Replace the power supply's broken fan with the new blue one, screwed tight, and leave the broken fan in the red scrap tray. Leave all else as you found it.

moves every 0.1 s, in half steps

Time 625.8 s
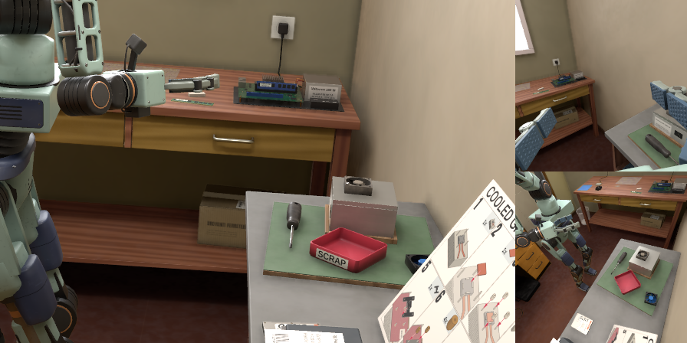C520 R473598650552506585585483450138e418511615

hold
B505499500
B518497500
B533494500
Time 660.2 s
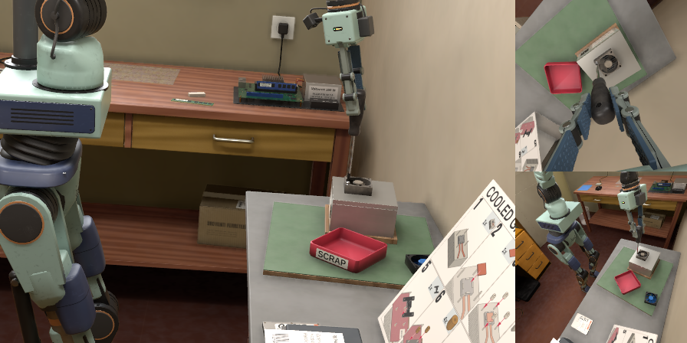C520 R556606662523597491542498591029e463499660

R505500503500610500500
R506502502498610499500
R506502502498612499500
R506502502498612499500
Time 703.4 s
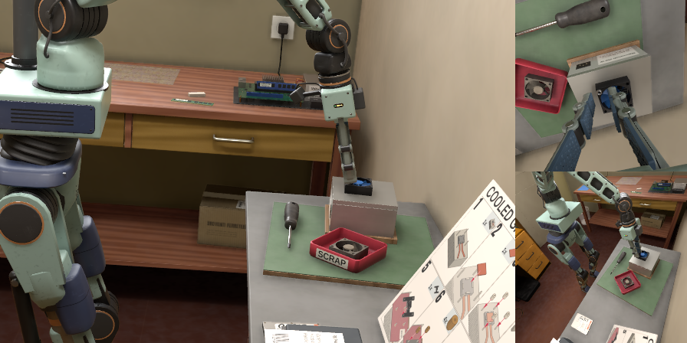C520 R557640661525597500507498600024e476517638

R491474503493484510500e494498491
R484480506489474517500e503508492
R480492509486466522500e514516500
R475500510482460524500e523520508
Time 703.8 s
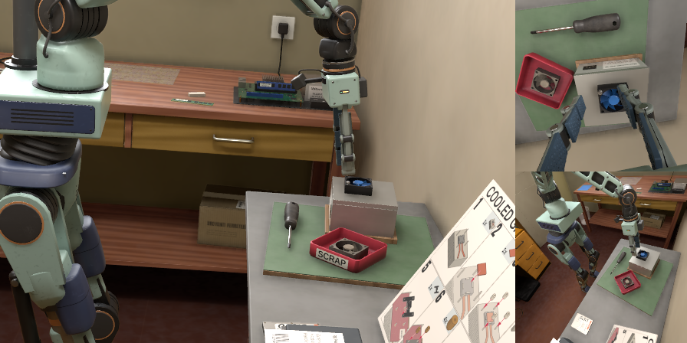C520 R554636662515599497489505599060e476518637

R472504510481456526500e528522516
R472504510481456528500
R473504509481458528500
R472504510480456527500
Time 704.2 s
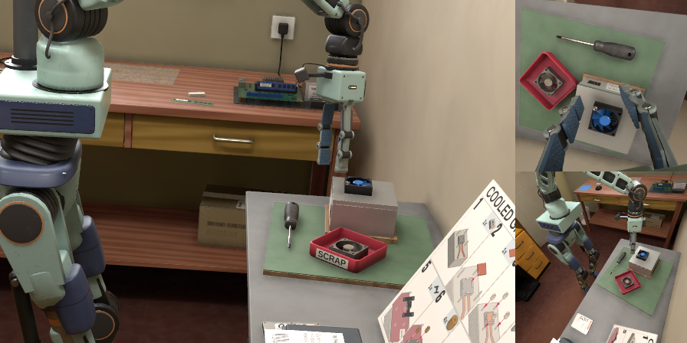C520 R548637664498599485456512589060e482522641

R472504510480456527500
R472504510481456528500
R475504510481456528500
R475504510480458527500
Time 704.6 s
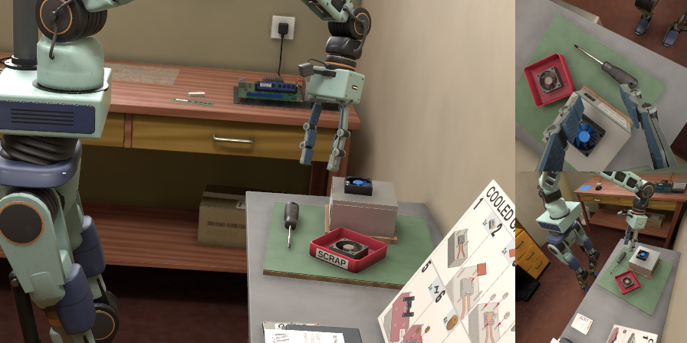C520 R543637666487595471430512570060e488527649

R473502509480456527500e524522537
R473504509481458526500e522522536
R477510506476462525500e523526546
R478520507470466524500e527534558
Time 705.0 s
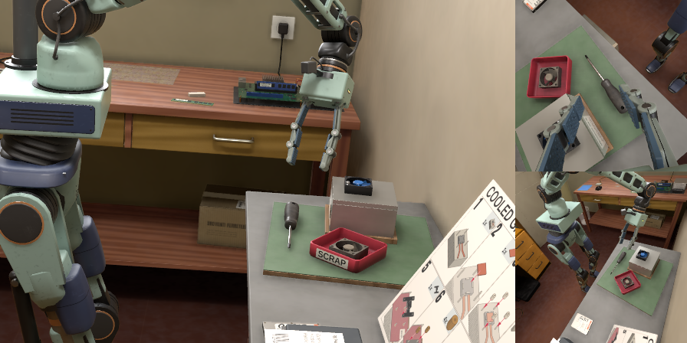C520 R537638668481584449408503540060e493531658

R481530507462470518500e533550574
R486538503456476512500
R489546502452480512500
R492548502450482510500
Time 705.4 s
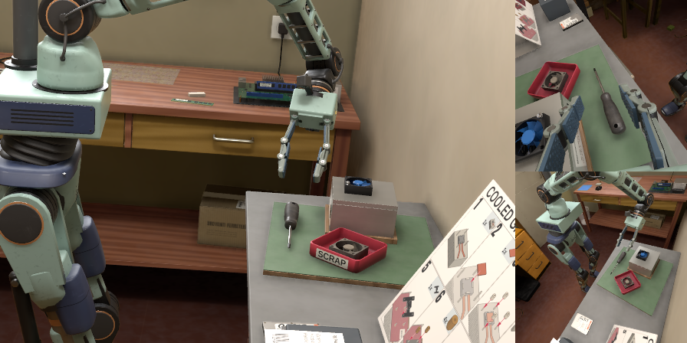C520 R533646669484561422402501521060e500545675

R492548502454482508500
R491546503460484507500
R493540503471488505500e496568572
R497530501482492502500
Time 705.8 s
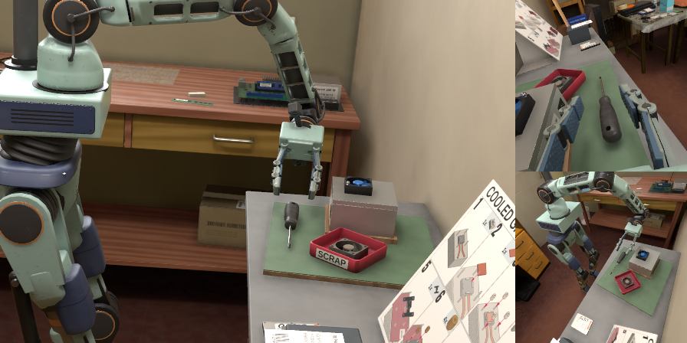C520 R532656669491534407400499510060e502564693

R497518501
R498514499
hold
R500502500500500500500
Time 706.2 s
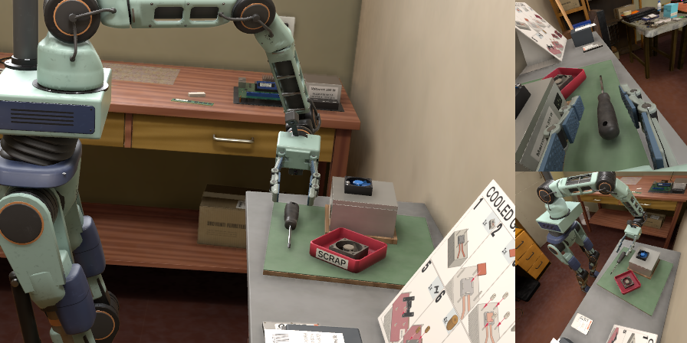C520 R532659669492531405400499508060e502568696

hold
hold
R500504500
R500512500
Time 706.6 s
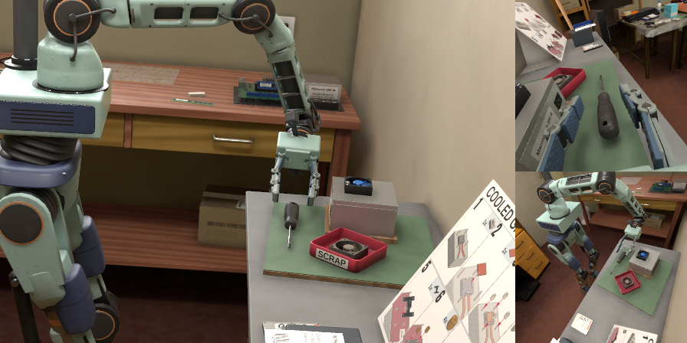C520 R532660669492531405400500508060e502568696

R500524500
R501530498
R500532500
R502528501
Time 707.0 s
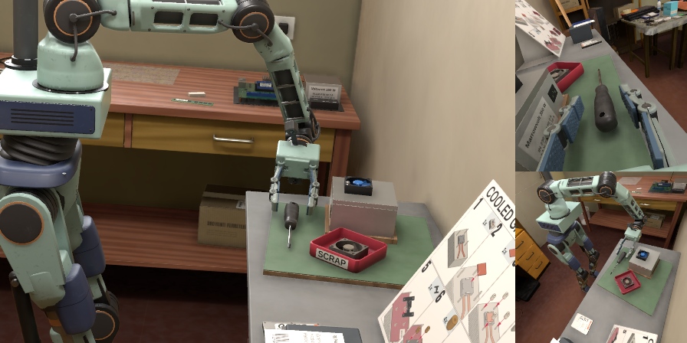C520 R532665669492531405400500508060e501573697

R500520500
R500510500
hold
hold
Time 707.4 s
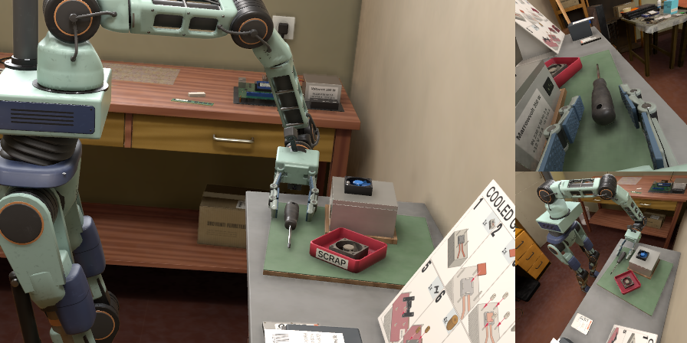C520 R532668669492531405400499508060e501576698

R500500500500500500460
R500500500500500500460
R500500500500500500460
R500500500500500500460
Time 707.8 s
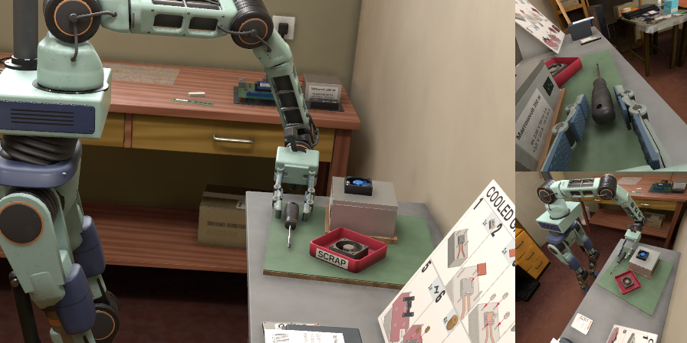C520 R532668669492531405400500508037e501576698

R500500500500500500463
hold
hold
hold
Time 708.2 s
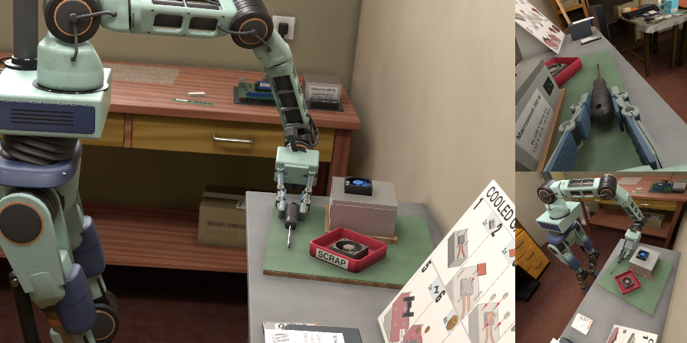C520 R532668669492531405400500508030e501576698

hold
hold
R500492500
R500480500
R499458502504498501500
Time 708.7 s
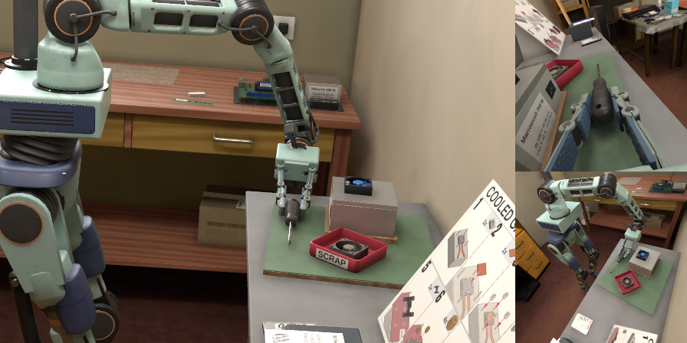C520 R532666669492531405400499508030e501574697

R499434504512496500500e501412472
R497408505523494501500e494368451
R496390502534490503500e478338431
R496380499543486504500e454322413
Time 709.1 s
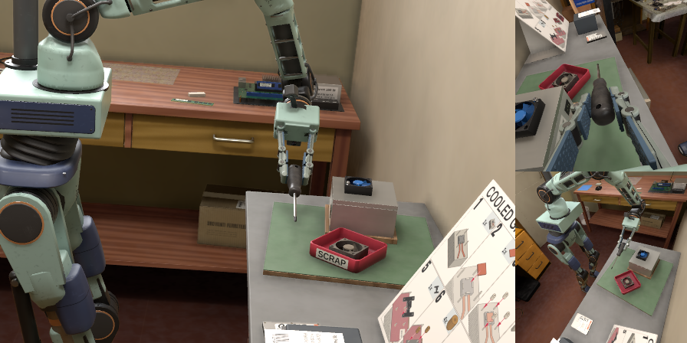C520 R531645670500550414400498499030e499547688

R496376495548484503500e428322398
R497378486550482504500e405338393
R499386483549480506500e389360396
R506400483547474512500
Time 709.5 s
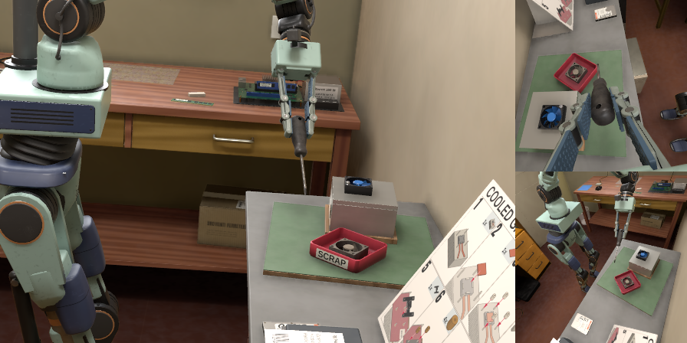C520 R530620667509578439401498483030e480512665

R514414483546468518500
R526432486544458524500
R536448488542450527500
R550460490541444529500e494524417
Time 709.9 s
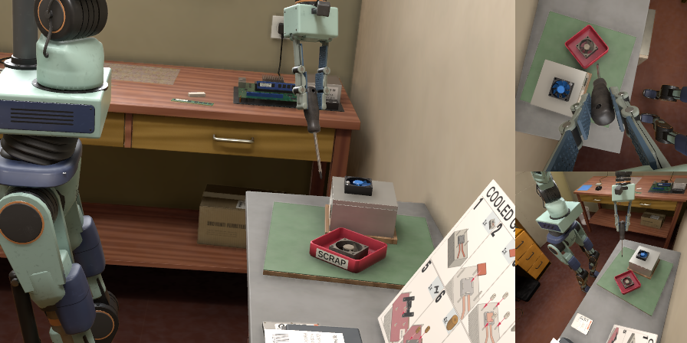C520 R536606665507595471414491450030e462501649

R556468487540442531500e527554415
R565474485540442531500e554578425
R570480488538444530500e575596447
R569492490533448526500
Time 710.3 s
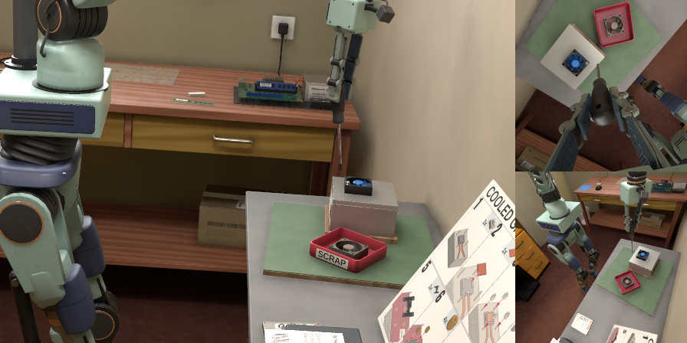C520 R550599662491600500445495417030e472516633

R562504493528454523500
R542516494517468518500
R525518498508478513500
R513514499503486507500
